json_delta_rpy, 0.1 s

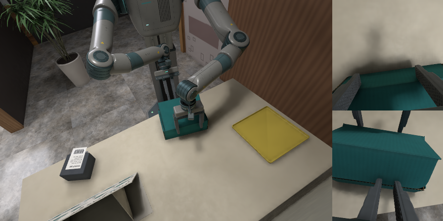R 460 -29 127, 55 0 -84, 1 -100 1, 24. L 648 15 73, 1 0 -100, 1 -100 0, 110. Base. Camera 1138 -107 790, -67 3 -74, 20 97 -14

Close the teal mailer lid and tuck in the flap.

{"right": {"position": {"x": 4.4, "y": 0.1, "z": -2.8}, "rotation": {"roll": 0.0, "pitch": 4.1, "yaw": 0.0}}}
